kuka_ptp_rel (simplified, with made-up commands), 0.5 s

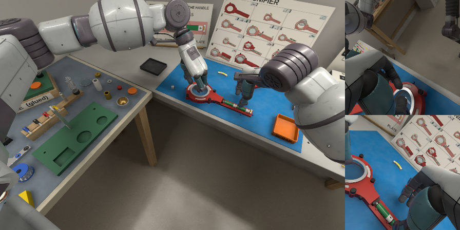R joints 84 33 -59 116 37 -87 49, 701 -8 51, 0 -1 -100, 96 29 0, 42, tips 21 27 153, 30 89 155, 6 89 154. L joints 101 54 -76 101 113 -73 -81, 671 175 56, 16 -8 -98, 48 88 0, 7, tips 24 -39 133, 26 -78 135, 8 -54 93. Torso joints 420. Base. Camera 207 34 501, 53 27 -80, 46 -89 0

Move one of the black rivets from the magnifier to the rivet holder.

R: PTP_REL {A1 -1.00, A2 0.12, A3 -0.81, A4 1.25, A5 -1.80, A6 -0.51, A7 2.63}
R: GRIP(42.1)
L: PTP_REL {A1 -0.10, A2 0.02, A3 -0.04, A4 0.01, A5 -0.05, A6 0.08, A7 -0.06}
L: GRIP(7.2)
